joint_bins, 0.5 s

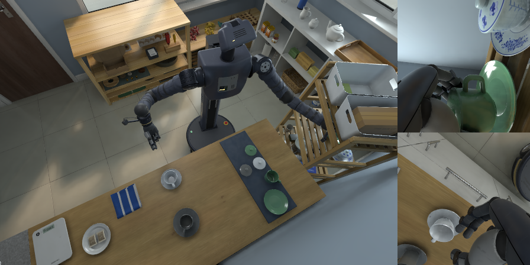R joints -28 44 65 126 -104 98 -13, 357 -512 203, 94 14 -32, -32 -5 -95, 24, tips 15 28 124, 24 67 126, 6 66 126, -10 41 66, -22 39 59. L joints 27 38 8 62 -23 -68 20, 499 729 29, -35 52 -78, -69 -71 -16, 65, tips 15 -7 124, 21 -85 126, 3 -88 126, -12 -86 122, -27 -89 109. Torso joints 718. Base. Camera 822 -390 1201, -43 13 -89, 27 96 1

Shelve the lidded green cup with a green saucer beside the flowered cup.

128 128 128 128 128 128 128 64 128 128 128 128 128 128 128 128 128 128 128 128 128 128 128 149 130 121 97 124 144 129 133 128 128 128 128 128 128 128 128 128 128 128 128 128 128 128 128 128 128 128
